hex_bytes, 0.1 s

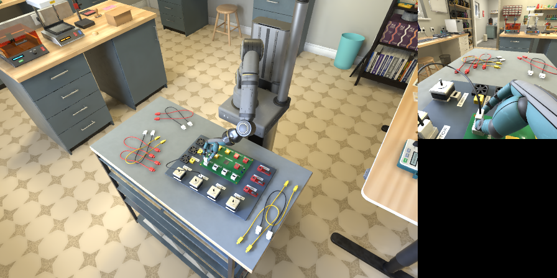R -51 849 680, -43 73 -53, -73 6 68, 4, tips 10 28 104, 13 52 105, 6 38 52. Base. Camera 1758, -4 73 68, 100 5 0

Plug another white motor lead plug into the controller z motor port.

7FE7F07FE800800800FFF7EB7F7807800800800800800800800800800
